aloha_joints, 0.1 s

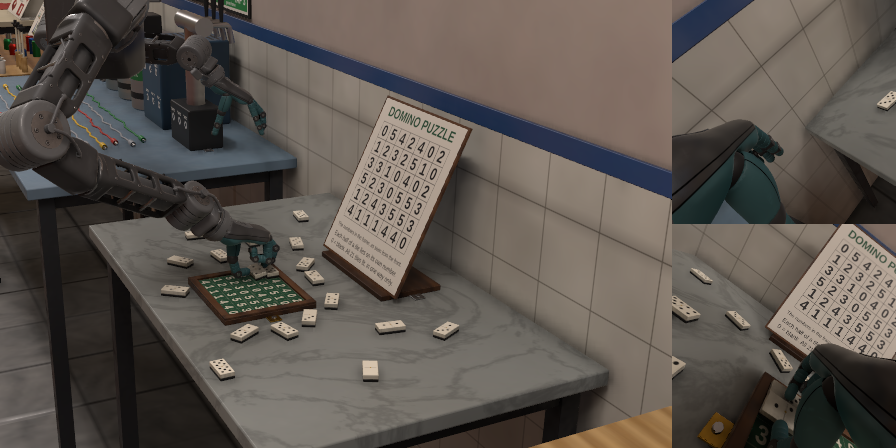R joints -43 52 -15 122 -22 -21 58, 296 -259 18, 22 8 -97, 92 31 23, 15, tips 17 25 108, 18 65 108, 7 44 63, -10 42 56. L joints -58 41 24 144 26 -53 26, 295 352 154, 0 0 -100, -100 0 0, 96, tips 15 12 123, 21 -106 124, 4 -106 125, -13 -107 122. Torso joints 426. Camera 166 -2021 755, 15 93 -34, 99 -15 2
[-1.007, 0.724, 0.416, 2.509, 0.458, -0.925, 0.460, 1.00, 0.015, 0.012, 0.123, 0.021, -0.106, 0.124, 0.004, -0.106, 0.125, -0.013, -0.107, 0.122, -0.754, 0.902, -0.270, 2.126, -0.387, -0.359, 1.005, 0.15, 0.017, 0.025, 0.108, 0.018, 0.065, 0.108, 0.007, 0.044, 0.063, -0.010, 0.042, 0.056, 0.426]

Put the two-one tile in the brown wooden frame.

[-1.008, 0.723, 0.416, 2.509, 0.458, -0.925, 0.460, 1.00, 0.015, 0.012, 0.123, 0.021, -0.106, 0.124, 0.004, -0.106, 0.125, -0.013, -0.107, 0.122, -0.767, 0.919, -0.260, 2.153, -0.376, -0.377, 1.006, 0.23, 0.016, 0.020, 0.107, 0.017, 0.071, 0.108, 0.007, 0.044, 0.069, -0.010, 0.041, 0.061, 0.426]
